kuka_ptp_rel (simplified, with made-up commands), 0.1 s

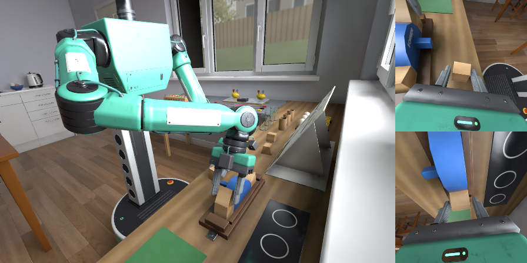R joints 68 25 -87 75 -123 98 -38, 655 -217 79, -1 -42 -91, 100 0 -1, 54. L joints 24 2 -29 79 -120 86 -74, 535 -68 30, -19 -73 -66, -97 26 0, 50. Torso joints 650. Base. Camera 867 -570 430, -59 72 -37, 79 61 -8

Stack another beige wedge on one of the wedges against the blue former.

R: GRIP(56.7)
L: PTP_REL {A1 0.07, A2 -0.03, A3 -0.03, A4 -0.13, A5 0.03, A6 0.00, A7 -0.01}
L: GRIP(20.1)
